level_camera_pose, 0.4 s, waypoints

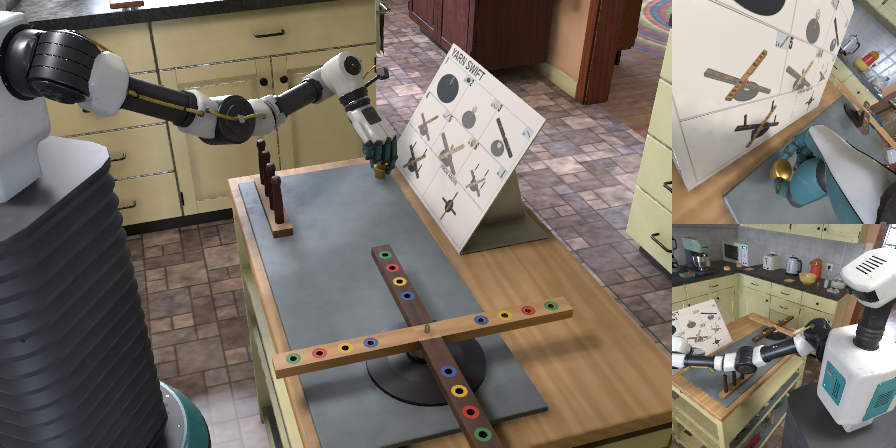R 71 801 1454, 0 100 0, 63 0 -77, 10, tips 12 32 124, 17 70 125, 7 43 70, -10 40 62, -21 40 56. Base. Camera 841, -2 55 84, 100 3 0
R518700613500600500563500423010t500500500i500500500m500500500r500500500l500500500 B500500500

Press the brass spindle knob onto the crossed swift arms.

R521685608500600499573500432000t507518494i501479494m500500496r500500496l500500497
